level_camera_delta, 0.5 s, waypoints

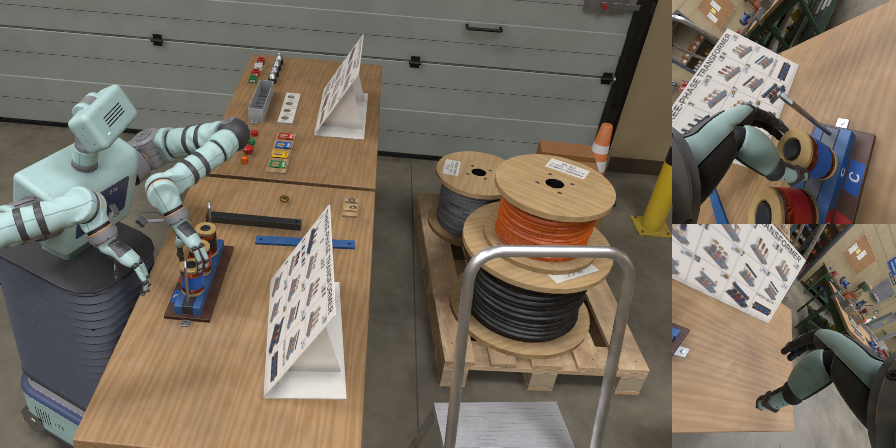R -397 1032 1198, 0 100 0, 87 0 -49, 66, tips 12 0 105, 18 79 106, 3 79 105. L -305 1134 1401, 0 100 0, -83 0 56, 53, tips 12 -5 105, 18 -71 106, 4 -70 105. Base. Camera 2085, 3 58 82, 100 -6 0

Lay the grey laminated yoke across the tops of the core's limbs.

R500500500500500500499t500501500i500499500m500500500 L500500500500500500527t501516499i502482499m501480500 B500500500
